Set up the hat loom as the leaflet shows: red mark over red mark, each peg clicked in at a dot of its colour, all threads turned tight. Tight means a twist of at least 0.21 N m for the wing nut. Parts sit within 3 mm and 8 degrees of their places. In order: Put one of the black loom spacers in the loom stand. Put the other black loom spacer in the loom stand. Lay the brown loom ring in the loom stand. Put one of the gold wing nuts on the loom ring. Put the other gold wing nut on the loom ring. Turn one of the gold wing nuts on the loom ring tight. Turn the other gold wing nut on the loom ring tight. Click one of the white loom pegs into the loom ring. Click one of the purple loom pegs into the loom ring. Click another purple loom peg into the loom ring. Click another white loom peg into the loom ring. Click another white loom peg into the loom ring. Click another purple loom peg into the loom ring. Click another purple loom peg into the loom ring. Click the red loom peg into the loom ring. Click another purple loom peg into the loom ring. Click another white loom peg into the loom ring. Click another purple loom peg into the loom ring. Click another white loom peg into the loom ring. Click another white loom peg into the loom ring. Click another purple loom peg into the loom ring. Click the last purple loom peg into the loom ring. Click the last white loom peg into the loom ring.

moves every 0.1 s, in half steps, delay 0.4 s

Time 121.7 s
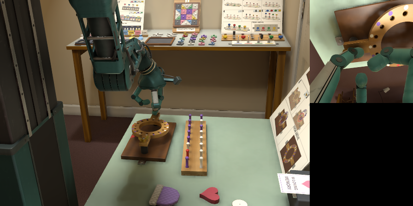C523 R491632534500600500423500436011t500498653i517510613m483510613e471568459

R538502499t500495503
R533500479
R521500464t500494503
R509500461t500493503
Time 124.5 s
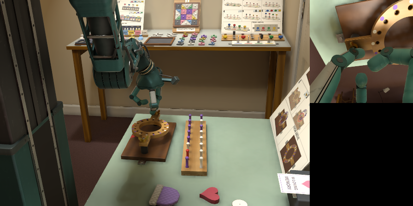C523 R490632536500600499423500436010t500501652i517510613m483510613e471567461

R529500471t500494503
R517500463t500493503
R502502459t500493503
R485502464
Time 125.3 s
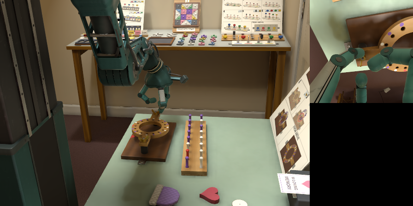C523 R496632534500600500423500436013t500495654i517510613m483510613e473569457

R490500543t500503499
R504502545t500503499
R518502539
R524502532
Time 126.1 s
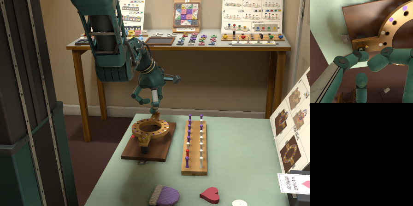C523 R493633539500600499423499436016t500510647i517510613m483510613e472565464

R506496516502504499500t500484510
R505498512502520499500t500481510
R504500507502538499500t500480511
R510502507502546499500t500478511
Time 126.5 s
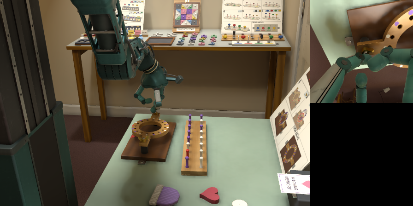C523 R494633539500600499424499436018t500513645i517510613m483510613e473565465

R519504508502546501500t500478511
R524504505500546500500t500477512
R526504503501546498500t500475512
R528506498499546498500t500473513
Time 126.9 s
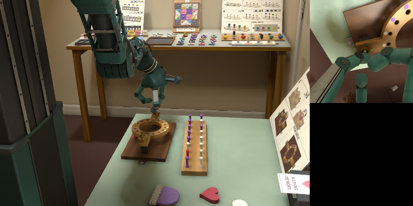C523 R494633539500600500413500451016t500510647i517510613m483510613e472564467

R531506494499542498500t500471514
R530504496499526498500t500469514
Rt500467515
R528504498t500465516
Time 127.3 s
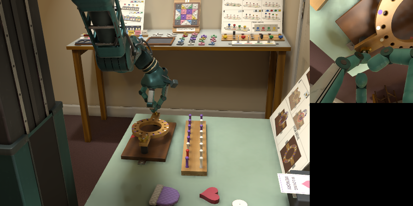C523 R495633539499600501401499487017t500511646i517510613m483510613e472560472

Rt500463517
R523504499t500462517
R507502498t500461517
R494498498t500461516
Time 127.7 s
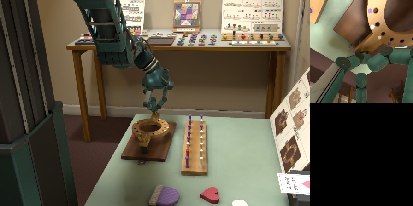C523 R495633538499600500400499498018t500512645i517510613m483510613e473558474

R498486499t500462515
R509476498t500463513
R515476500499490498500t500466510
R509490498501480498500t500471507
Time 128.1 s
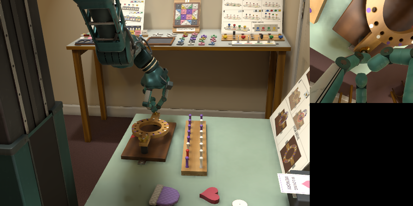C523 R493632538499600500400499498014t500506649i517510613m483510613e471559474

R496494499500470500500t500513497
R490492499500464500500t500524494
R487490500500462500500t500524493
R490490499502462501500t500516494
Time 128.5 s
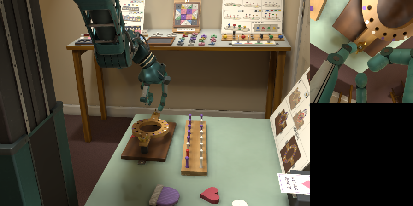C523 R494628538500600500400500491031t500468663i517510613m483510613e471561471

R494492498502462501500t500510495
R496492499500464500500
R496492499500468500500
R494494498500472500500
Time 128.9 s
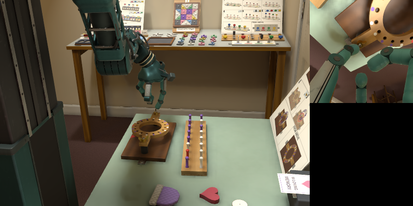C523 R491626538500600500407500464014t500494656i517510613m483510613e470564466

R494496498500478500500
R496498499502484501500
R499504498
R501510498500498500500
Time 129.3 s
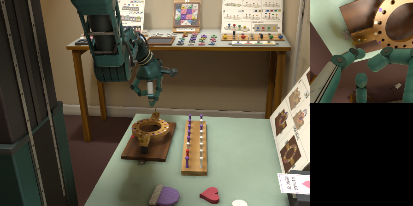C523 R490625538500600500419500442010t500500652i517510613m483510613e470567462

hold
hold
R499500502
R499500502500496500500
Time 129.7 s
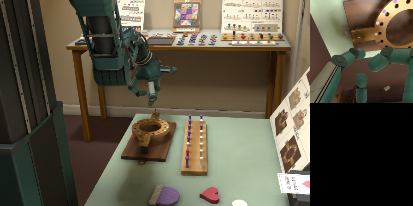C523 R489625537500600500423500436010t500500652i517510613m483510613e471568460

R501502502500490500500
R501504502500484500500
R501506504500478500500
R501504504500478500500
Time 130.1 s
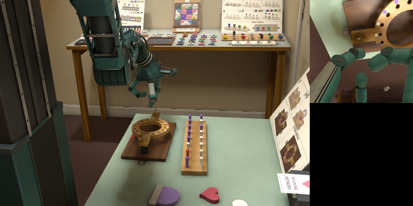C523 R489626538500600500424500435010t500500652i517510613m483510613e471567460

R499504504500478500500
R499504504502482501500
R499506504502486501500
R500520500
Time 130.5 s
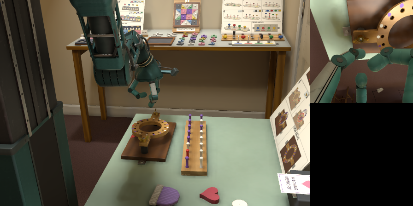C523 R490627538500600500433500426010t500500652i517510613m483510613e471568460

R500532500
R500524500
R500506500500500500500
hold
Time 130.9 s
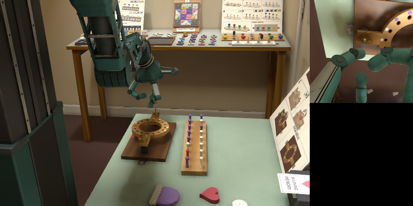C523 R489629539500600500443500418010t500500652i517510613m483510613e472568459

hold
R500500500
R503500503
R508500507
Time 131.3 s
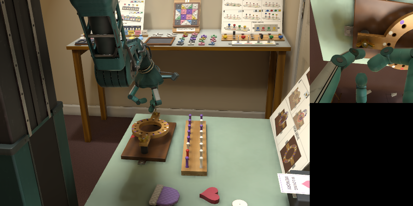C523 R490632539500600500443500418010t500500652i517510613m483510613e472568459

R510500507
R508500507
R508500509
R508500507
R511500505t500499501
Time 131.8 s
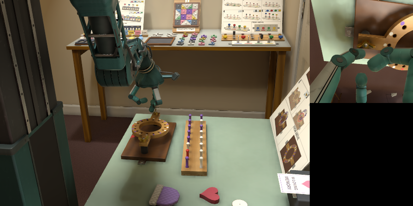C523 R491632540500600500443500418010t500500652i517510613m483510613e472567461

R512500501t500498502
R515500498t500496502
R502500501500500500500t500495503
Rt500494503
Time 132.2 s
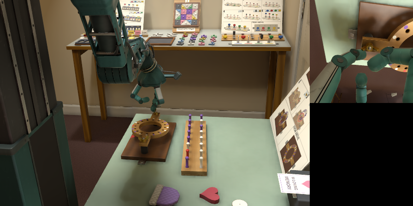C523 R492632542500600500443500418011t500503651i517510613m483510613e473566462

Rt500495503
Rt500499500
hold
hold
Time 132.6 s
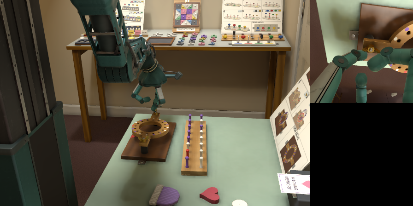C523 R492632542500600500443500418010t500500653i517510613m483510613e473566462

R510502495498518499500
R516502488498538499500
R518504487499546498500t500501500
R521506485499546498500t500501500
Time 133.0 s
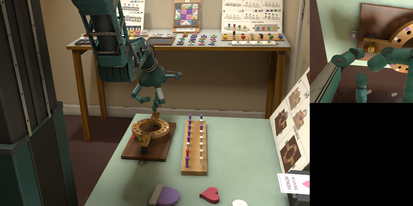C523 R492632542500600500443500418010t500499653i517510613m483510613e473566462

R522506481498546499500
R522506475496546499500
R521506471496546499500
R520506468496544499500
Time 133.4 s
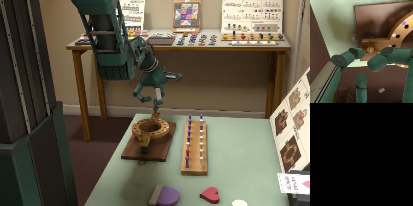C523 R494632542500600501421501439010t500500653i517510613m483510613e473565465

R515506469494528498500
Rt500498501
hold
Rt500497501
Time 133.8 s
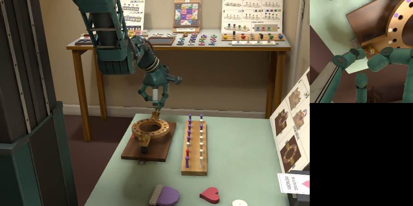C523 R496632541499600503405500468010t500501652i517510613m483510613e473563469

R511506470
R509506478
R502504494t500496502
R498490506
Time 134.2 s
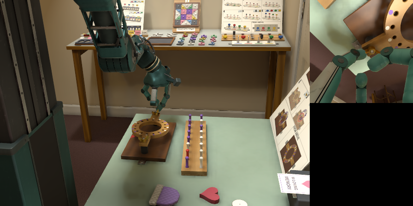C523 R497632541500600502404500472011t500502652i517510613m483510613e473562470

R498466506
R496456505
R495472503t500501500
Rt500502499
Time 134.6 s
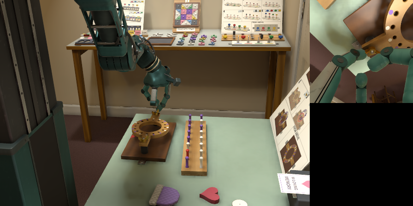C523 R497632542500600500404500473010t500499653i517510613m483510613e473560473

hold
R500500500
Rt500498501i500500502m499500502
Rt500481506i506503517m494503517
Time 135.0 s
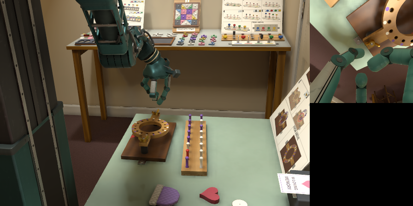C523 R496626542500600500404500472010t500499653i517510613m483510613e473560472

Rt500457509i525514536m475514536
R502500501t500430501i546527536m454527536
Rt500437494i548528521m451528521
hold
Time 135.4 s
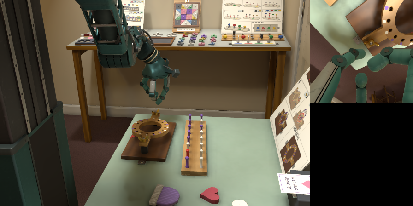C523 R496626542500600500404500472011t500498653i517510614m483510614e472560473

Rt500483494i515508498
Ri505503499
hold
R501500498t500505500i496498500m503498500
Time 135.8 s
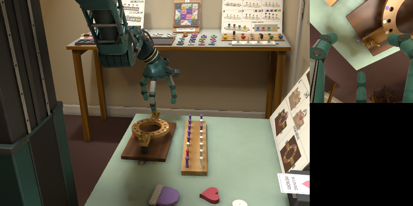C523 R496626543500600500404500472141t500421655i568539654m431540654e473560473

R504500495500502500500t500511500i490494500m508495500
R509500490500504500500t500513500i490494500m510495500
R515502484500504500500t500509500i491495500m509495500
R519502478500506500500t500506500i490494500m509495500
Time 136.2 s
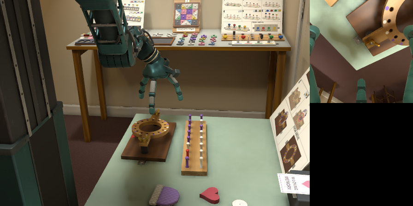C523 R496626542500600500404500472147t500417652i572542653m428541653e473560473

R521502477500508500500t500504500i490494500m509495500
R524502476500508500500t500505500i490495500m509495500
R524502474500508500500t500506500i490494500m509495500
R524502474500508500500t500507500i490494500m509495500
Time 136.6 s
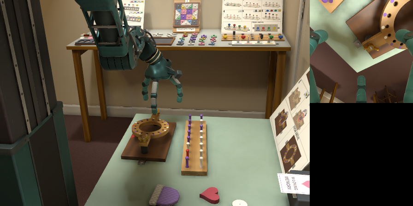C523 R499626539500600500403500476121t500431653i559534653m440535653e474562470

R524504474500508500500t500508500i490494500m509495500
R524502476500508500500t500508500i490494500m509495500
R524502474500508500500t500509500i490494500m510494500
R524502474500508500500t500508500i489494500m510494500
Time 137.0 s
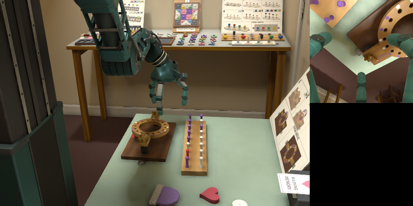C523 R504627534500600500402500482098t500438653i547527653m451528653e475564466

R524504474500508500500t500509500i489494500m511494500
R524502476500508500500t500511500i489494500m511494500
R524502476500508500500t500512500i489494500m512493500
R524502474498508499500t500512500i489493500m512493500
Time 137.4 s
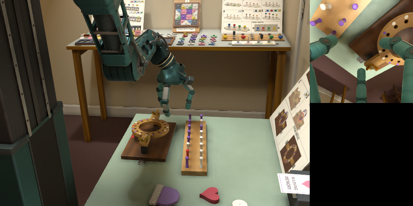C523 R510627527500600500401500489070t500450653i533519653m464521653e477566462

R524502474498510499500t500513499i493496499m512493499
R524502476500508500500t500513499i494497499m506496499
R524504474500508500500t500513500m505497500
R524502474500508500500t500511500m502499500
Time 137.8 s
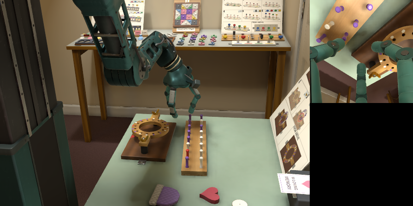C523 R515628523500600500400500494044t500462653i522513653m476514653e478568458

R524502474500508500500t500501499i495497498m506496498
R524502474500508500500t500501500i500500501m501499500
R524504474500508500500t500501500i499500500m502499499
R524504476500508500500t500506499i497498499m504498498
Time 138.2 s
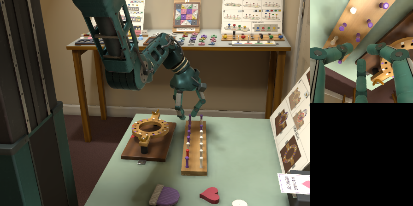C523 R521628516499600500400499501022t500479652i517510652m483510653e480569455

R524506476500508500500t500501500i501500500m499501500
R524506476500508500500t500501500i499499500m499500500
R521508477501508498500t500500501i502501501m497502501
R516510482501506498500m498501501
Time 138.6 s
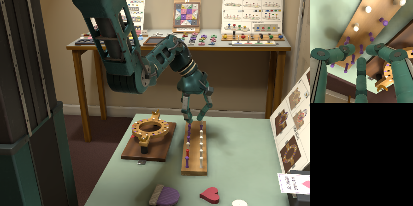C523 R526629511499600500400499506018t500481652i515509652m486508652e481570452

R510512488498506499500
R506514493
R502514499
R500514500
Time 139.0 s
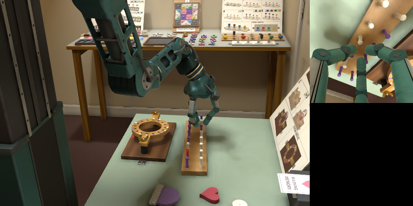C523 R530631506500600500401500513019t500482652i515509652m485509652e482571450

hold
hold
hold
R500514500t500505500i497498500m504498500
